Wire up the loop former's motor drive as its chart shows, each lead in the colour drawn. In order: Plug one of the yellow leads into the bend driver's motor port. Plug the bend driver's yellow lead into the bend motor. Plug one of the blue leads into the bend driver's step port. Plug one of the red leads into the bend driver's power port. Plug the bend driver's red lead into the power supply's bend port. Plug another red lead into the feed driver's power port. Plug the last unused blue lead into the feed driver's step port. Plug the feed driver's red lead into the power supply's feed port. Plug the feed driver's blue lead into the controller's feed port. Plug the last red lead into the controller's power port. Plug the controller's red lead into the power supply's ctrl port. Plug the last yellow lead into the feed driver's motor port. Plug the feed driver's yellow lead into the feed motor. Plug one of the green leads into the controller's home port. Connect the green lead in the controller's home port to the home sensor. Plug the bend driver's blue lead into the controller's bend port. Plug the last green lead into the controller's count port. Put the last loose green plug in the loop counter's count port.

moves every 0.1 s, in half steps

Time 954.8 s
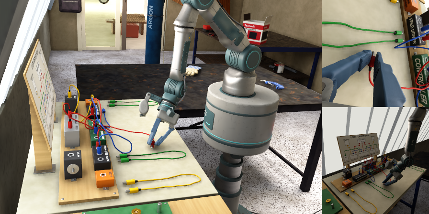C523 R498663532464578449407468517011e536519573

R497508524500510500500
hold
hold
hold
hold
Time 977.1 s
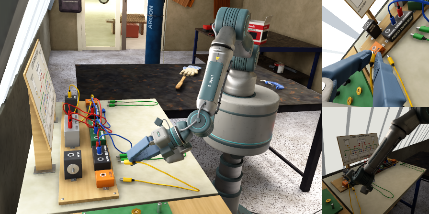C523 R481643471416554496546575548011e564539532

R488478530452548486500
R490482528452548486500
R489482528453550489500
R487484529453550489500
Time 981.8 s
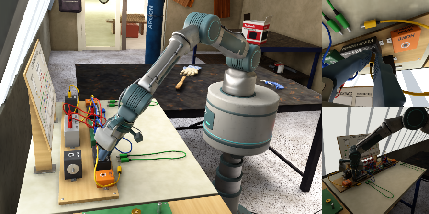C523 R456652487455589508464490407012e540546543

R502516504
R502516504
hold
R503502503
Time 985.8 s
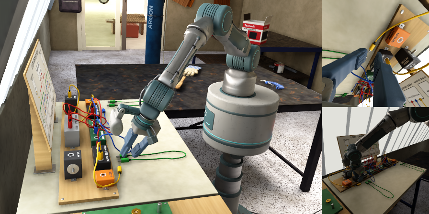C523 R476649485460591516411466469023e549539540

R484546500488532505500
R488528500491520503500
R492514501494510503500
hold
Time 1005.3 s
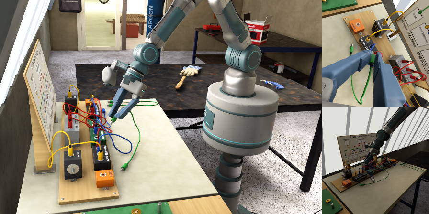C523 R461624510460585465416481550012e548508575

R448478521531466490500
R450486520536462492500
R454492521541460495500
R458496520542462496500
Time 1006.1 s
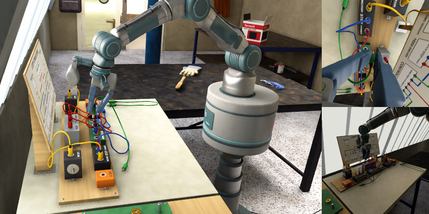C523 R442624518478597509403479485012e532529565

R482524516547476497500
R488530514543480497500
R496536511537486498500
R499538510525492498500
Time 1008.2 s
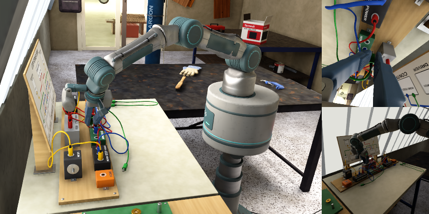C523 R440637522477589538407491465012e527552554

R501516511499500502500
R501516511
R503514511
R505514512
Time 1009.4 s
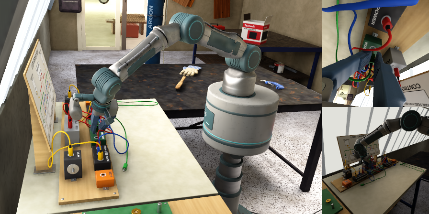C523 R444647526476589538407490465012e528548555

hold
hold
R503504499501500498500
R505512497503500499500
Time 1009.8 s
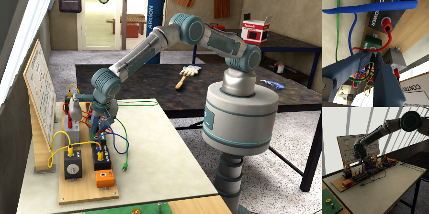C523 R445647526477589539407491465012e528549554

R504512501503500499500
R501508504
R497504508
R499502508
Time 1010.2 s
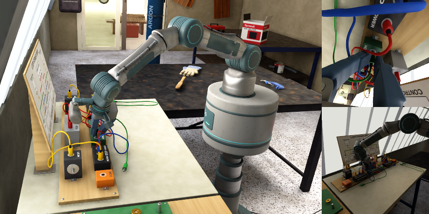C523 R444650526478589539407492465012e527552554

R501504504
R503506503
R504506501
hold
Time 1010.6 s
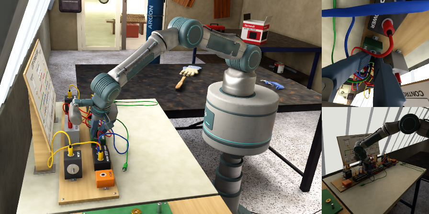C523 R444651526478589540407492465012e527553554

hold
R501508503
R501514503
R501518503
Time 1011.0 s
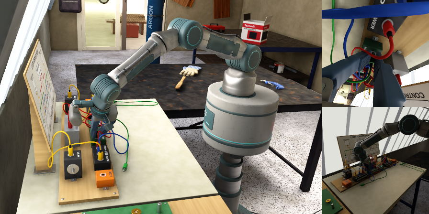C523 R444652526478589540407492465012e526554554

R501516503
R501516503
R501518503
hold
hold
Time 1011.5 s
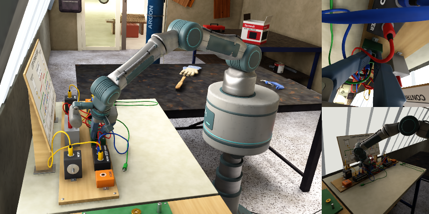C523 R444653526478589540407492465012e526555553

R501504503
R501500503
R501498503
R501496503
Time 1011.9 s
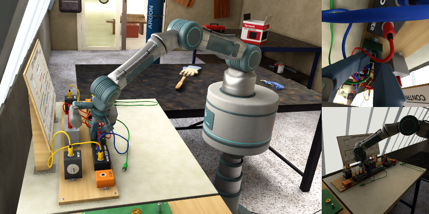C523 R444653526478589540406492465012e526554553

hold
hold
R501498503497500501510
R501500503499500502508
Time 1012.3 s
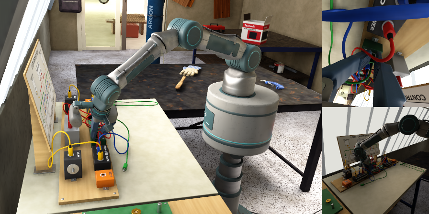C523 R444653526478589539407492465012e526554554

R501500503500500500500
hold
hold
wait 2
R503490499
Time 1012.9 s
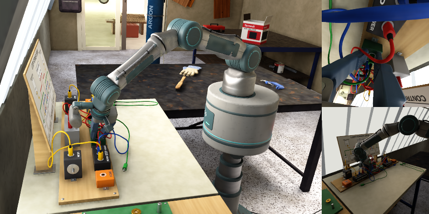C523 R444653526478589539406492465020e526554554

R502478494
R506460489500498500500
R513446485499494497500
R522436484499488491500
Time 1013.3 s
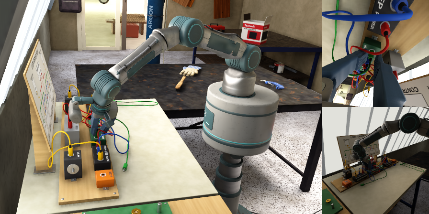C523 R445646524478589539407492463020e528550553

R527432484500480487500
R531438487499466480500
R536448488499454473500
R540458491497448470500
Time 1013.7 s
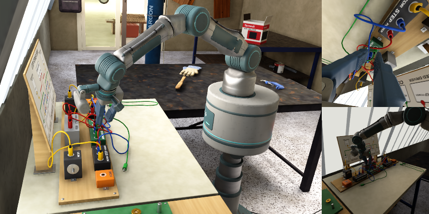C523 R452634520481592534419505442020e532540555

R543466490496444469500
R544472489495440470500
R544478485494440471500
R543486483492440472500
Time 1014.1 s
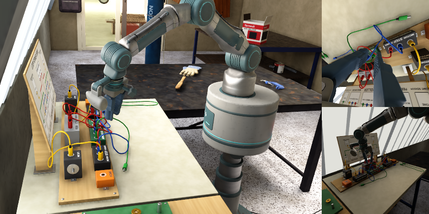C523 R461628517489596524455517412020e536532558

R542492481492438473500
R542498480491438473500
R541504480489438476500
R538510479488438477500
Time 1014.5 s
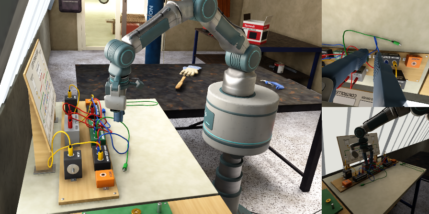C523 R469628512499599515503515401020e538529559

R535512477487438479500
R532520477485438479500
R529524477483438481500
R525530478481438483500
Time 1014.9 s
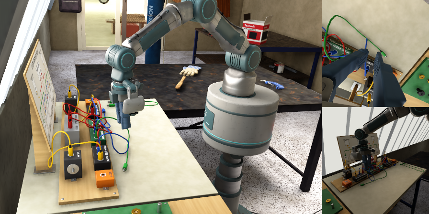C523 R476633506509599506550501413020e537530558

R522536478479438484500
R516542479476438485500
R508546480476440488500
R503550482474442490500
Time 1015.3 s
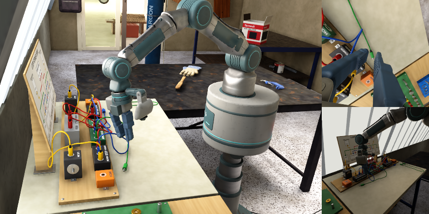C523 R479642501519598497583482446020e533537557

R501552483474446493500
R498552486477458498500
R497546491480468499500
R497532497487480499500
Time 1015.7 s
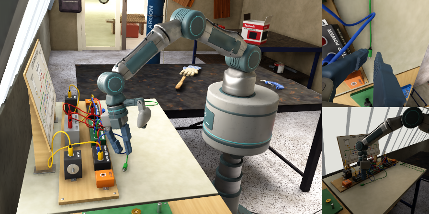C523 R478654497525596488594473481020e528546556

R498518500494490501500
R502506500
R504500501498500500500
R502496502
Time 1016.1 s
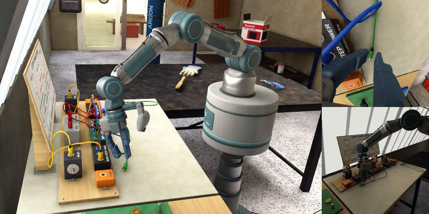C523 R478657497526596486595472486020e527548556

hold
R502496502500500500500
hold
R502504502500496500500
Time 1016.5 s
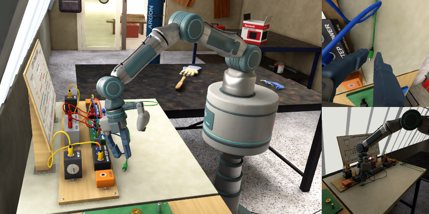C523 R478657497526596486595472486020e527548556

R504514501500492500500
R508524501500490500500
R508526499500490500500
R508524499500492500500
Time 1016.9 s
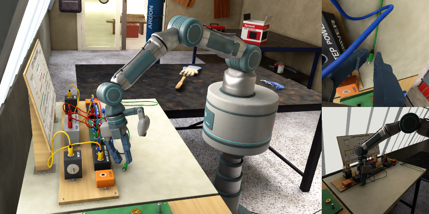C523 R479662496527596488596472493020e527551554

R508520499
R506514501500500500497
R504510502
R502508502
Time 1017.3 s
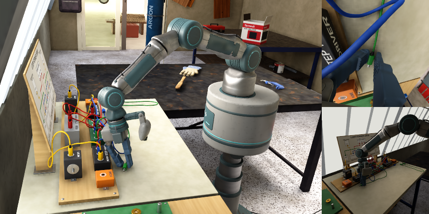C523 R480666496526596489596473493017e526553553

R502506502
hold
R502500502500500498483
hold
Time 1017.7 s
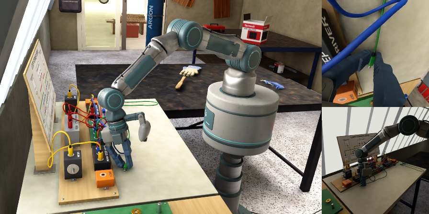C523 R480666496527596489596473493012e526554553

hold
hold
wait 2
R510496501
R518492498
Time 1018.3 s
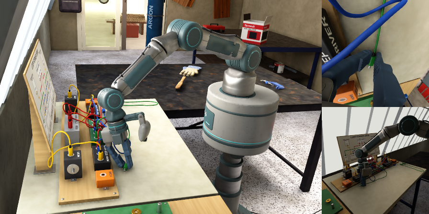C523 R480666496527596489596472493011e526554553

R533484493500498502500
R547476492504494504500
R551470489509486509500
R545466491513478515500
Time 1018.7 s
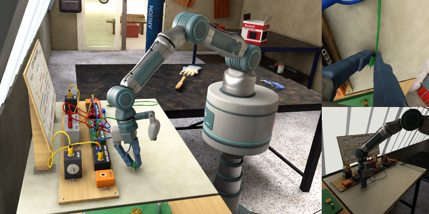C523 R489663493524597493597476498011e532546551

R532466491521468523500
R518466492528460528500
R507466491531456535500
R498464488534452540500
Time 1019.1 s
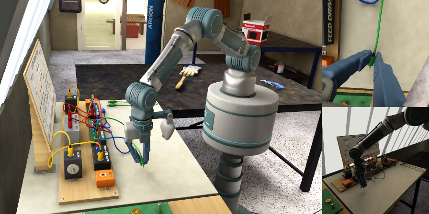C523 R493656491503599515597494522011e544541543

R492464484535452541500
R485464480534454543500
R481466477533456546500
R479466474532456547500
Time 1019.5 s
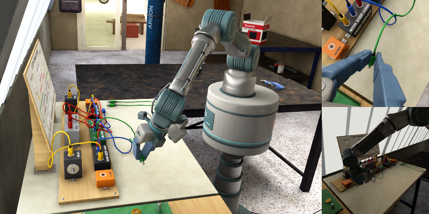C523 R490649486464587533582513555011e555542535

R477468473533456547500
R472468470531456547500
R470472470531456548500
R469476471530456548500
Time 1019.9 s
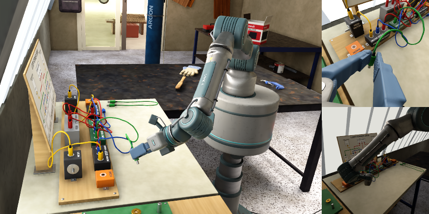C523 R485643479427561533554520582011e564547528

R466482471530454547500
R466486471530454546500
R464494476529454541500
R461502481526458536500
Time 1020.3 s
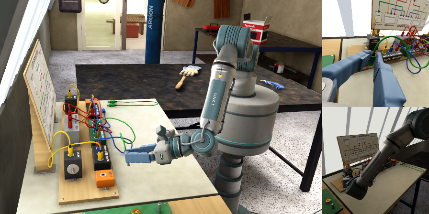C523 R477640473405528514517511598011e565554525

R455508486520466528500
R449510491515474520500
R448510496509484512500
R450508500504492506500
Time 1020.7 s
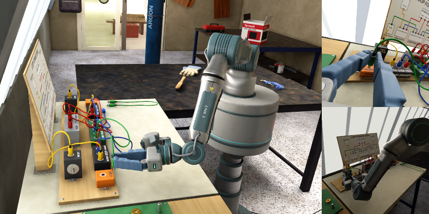C523 R466642470401512497497501600011e558561525

R464504501
R480500502
hold
R500496504
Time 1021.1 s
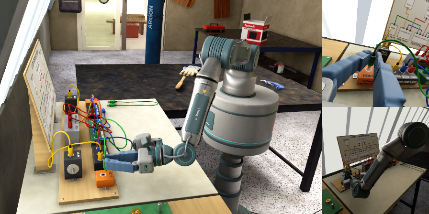C523 R461643469401511496496500600011e555564526

hold
hold
hold
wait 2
R498504502500500502500
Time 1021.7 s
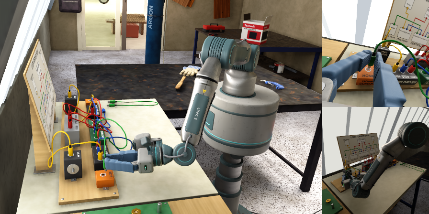C523 R461644470401511496496500600011e555564526

R494512501
R494514501
R496508502
R496502501
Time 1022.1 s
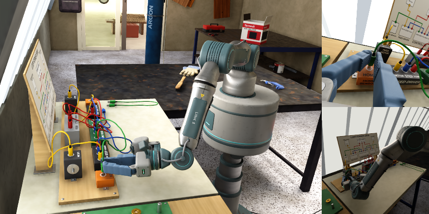C523 R459647469401510496496500600011e554567526

R496502503
R500506504
R504508502
hold
